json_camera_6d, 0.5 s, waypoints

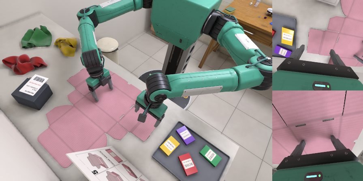R -166 13 886, 13 72 68, 64 -58 50, 92. L 45 109 720, -12 57 81, -77 -57 28, 92. Base. Camera 737, 6 -61 -79
{"right": {"position": [-0.166, 0.013, 0.886], "rotation": [-0.759, -0.369, 0.536, 0.638, -0.585, 0.501], "gripper": 0.092}, "left": {"position": [0.045, 0.109, 0.720], "rotation": [-0.621, 0.593, -0.513, -0.775, -0.565, 0.284], "gripper": 0.092}, "base": [0.000, 0.000, 0.000]}

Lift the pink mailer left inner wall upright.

{"right": {"position": [-0.166, 0.020, 0.895], "rotation": [-0.755, -0.372, 0.540, 0.644, -0.578, 0.502], "gripper": 0.092}, "left": {"position": [0.056, 0.112, 0.729], "rotation": [-0.621, 0.599, -0.505, -0.775, -0.565, 0.284], "gripper": 0.092}, "base": [0.000, 0.000, 0.000]}
